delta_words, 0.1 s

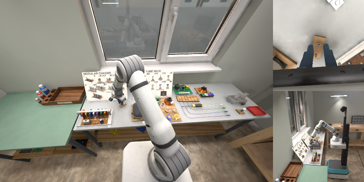R -152 722 527, 0 100 1, -81 0 58, 22. Base. Camera 771, 0 72 69, 100 0 0

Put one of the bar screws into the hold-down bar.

R down 17 tipaway 0
